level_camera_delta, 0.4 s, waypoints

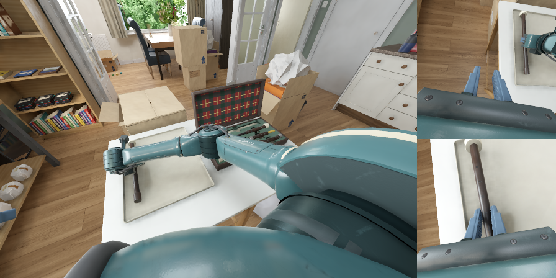R -328 508 379, -24 82 52, 91 0 42, 19. L -440 320 103, -17 79 59, 96 1 27, 25. Base. Head -35 43. Camera 539, 0 68 73, 100 0 0

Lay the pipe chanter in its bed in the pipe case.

R526436497501504500494 L500500500 B500500500
